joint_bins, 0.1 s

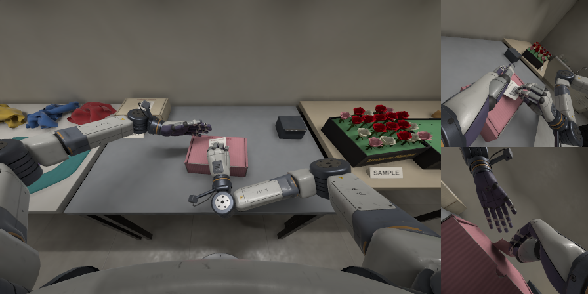R joints 57 19 -107 113 -46 -98 85, 507 17 122, 87 -7 -48, 48 25 84, 0, tips 16 42 124, 21 53 125, 4 53 125, -13 49 120, -28 51 109. L joints 75 49 -94 83 -21 55 166, 512 97 164, -64 -69 -34, -76 65 11, 30, tips 55 -104 74, 27 -143 97, 4 -153 102, -18 -145 98, -40 -123 85. Torso joints 665. Base. Head 0 50. Camera 127 0 592, 65 0 -76, 0 -100 0

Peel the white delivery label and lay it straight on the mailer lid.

127 128 128 128 129 128 129 0 128 128 128 128 128 128 128 128 128 128 128 128 128 128 128 128 128 128 128 128 128 128 79 128 128 128 128 128 128 128 128 128 128 128 128 128 128 128 128 128 128 128 128 128
